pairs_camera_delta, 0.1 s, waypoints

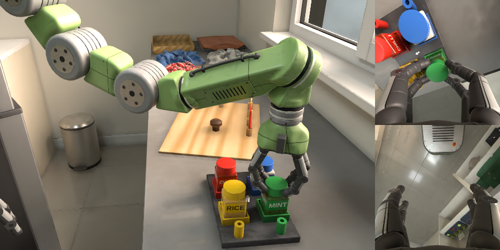R -344 182 476, 2 89 46, 77 -31 56, 126, tips 18 -74 147, 18 74 147, -18 74 147, -18 -74 147. L 185 122 655, 2 89 46, 94 14 -32, 28, tips 19 22 146, 18 -22 146, -18 -22 146, -18 21 146. Base. Camera 508, -2 -89 -46

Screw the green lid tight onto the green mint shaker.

R: position x=+0 y=+0 z=+0 | L: position x=+0 y=+2 z=+1 rotation rx=+0.6 ry=+24.2 rz=+12.5 grip=-14 thumb thumb_x=+0 thumb_y=-1 thumb_z=+0 index index_x=+0 index_y=+2 index_z=+0 middle middle_x=+0 middle_y=+2 middle_z=+0 ring ring_x=+0 ring_y=-2 ring_z=+0 | base forward=+0 left=+0 turn_left=+0.0
